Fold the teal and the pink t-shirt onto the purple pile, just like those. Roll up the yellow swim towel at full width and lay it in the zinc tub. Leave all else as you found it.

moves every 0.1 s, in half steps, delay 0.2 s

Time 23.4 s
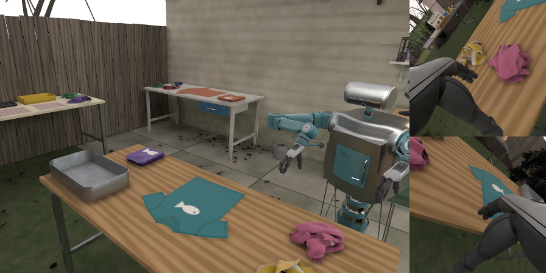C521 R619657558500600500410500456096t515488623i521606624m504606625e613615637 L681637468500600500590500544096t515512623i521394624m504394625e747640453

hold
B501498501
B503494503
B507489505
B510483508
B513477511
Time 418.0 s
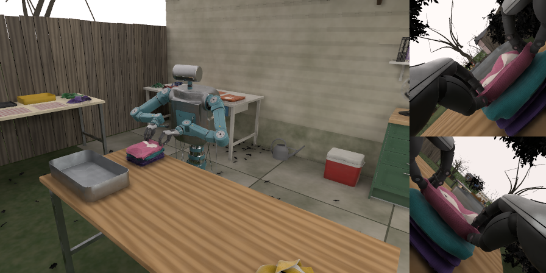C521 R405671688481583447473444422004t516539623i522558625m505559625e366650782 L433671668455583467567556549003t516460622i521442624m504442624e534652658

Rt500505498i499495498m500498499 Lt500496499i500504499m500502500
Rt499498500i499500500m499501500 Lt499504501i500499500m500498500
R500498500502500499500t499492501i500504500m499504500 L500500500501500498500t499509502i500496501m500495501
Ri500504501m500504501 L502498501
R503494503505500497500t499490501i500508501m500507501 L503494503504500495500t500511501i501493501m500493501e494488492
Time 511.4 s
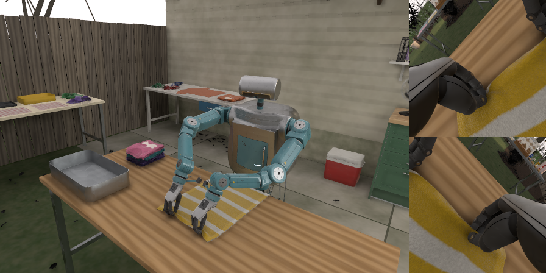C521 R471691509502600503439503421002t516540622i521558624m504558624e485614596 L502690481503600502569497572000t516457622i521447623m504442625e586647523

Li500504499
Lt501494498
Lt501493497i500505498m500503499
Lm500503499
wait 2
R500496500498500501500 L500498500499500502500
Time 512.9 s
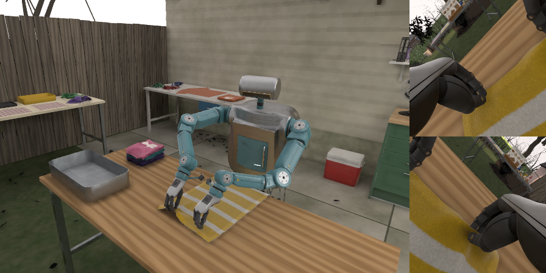C521 R471685510493599490441488420002t516541622i521558624m504558624e479611601 L502685482491599491568513572000t515456622i521446625m504447624e593653523

R507486511486500511500 L509486511486500511500t500497501i500506499m500505500
R509488511486498511500e487496515 L509490511488500511500t501495498m500502499
L506494508t501490496i499508497m500503498
R503500503497500503500 Lt501496499i499503499m500501500
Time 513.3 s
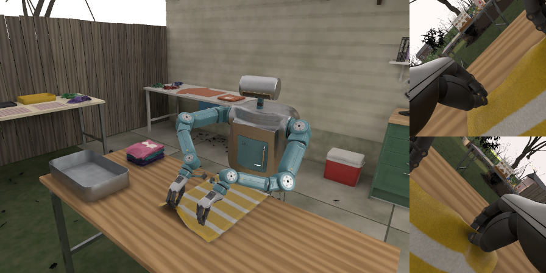C521 R472682511485597480443475422002t516541622i521558624m504558624e476610605 L504682483482597481567526570000t515458625i522448626m504450625e599658524

R500500500 Lt501496499i499504499m500501500
L500500500500500500500
Lt501497499i500503499
hold
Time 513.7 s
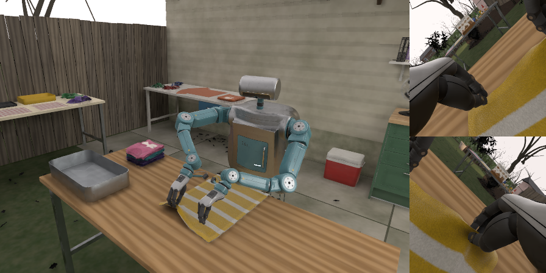C521 R472682512484596478444473422002t516541622i521558624m504558624e476610605 L504682484482596481566527570000t514458625i521448626m504450625e600659524

L500500500
Lt501496499
hold
hold
hold
hold
hold
hold
hold
hold
Lt501497499
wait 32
Li500502499
hold
hold
Li500503499
hold
hold
hold
hold
hold
hold
hold
hold
Li499503499
hold
Lt501496499
hold
hold
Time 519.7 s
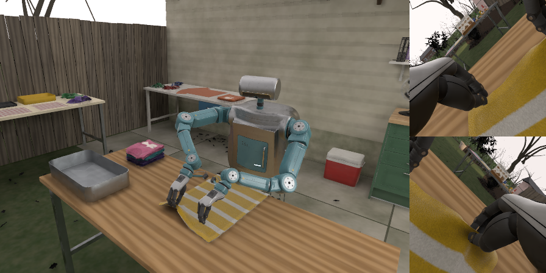C521 R472682512484596478444473422002t516541622i521558624m504558624e476610605 L504682484481596481566527570000t515458624i522449626m504450625e600659524

hold
Lt501497499
Li500503499
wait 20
L499500498502500499500t500498499i499501500m500499500
L497500497504500495500t500505500i500495500m500494500
L495500496506500493500t500503500i500498500m500496500
L494500498506502493500t500507500i500492500m500492500
L495502496506502493500t501502500i499498500m500498500
L495502496506500493500t501506500i499493499m500493500
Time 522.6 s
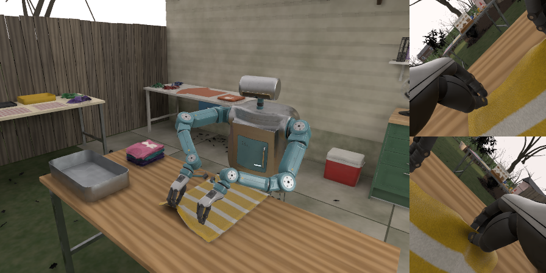C521 R472682512484596478444473422002t516541622i521558624m504558624e476610605 L504682483485598484567522571000t514461624i522446626m504446625e597657523

L495502496506500493500t501502500i500498499m500498500
L497502497504500493500t500507500i500493500m500493500
L497504495504500495500t500502500i500498500m500498500
L497506497506500495500t500507500i500493500m500493500
